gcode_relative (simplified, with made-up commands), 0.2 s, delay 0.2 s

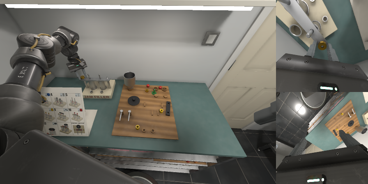R 266 -183 488, 11 16 -98, 20 96 18, 110. L 555 639 159, 0 0 -100, -87 49 0, 35. Base. Head 21 46. Camera 125 29 645, 64 25 -72, 36 -93 0

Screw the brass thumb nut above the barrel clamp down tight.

G4 P0
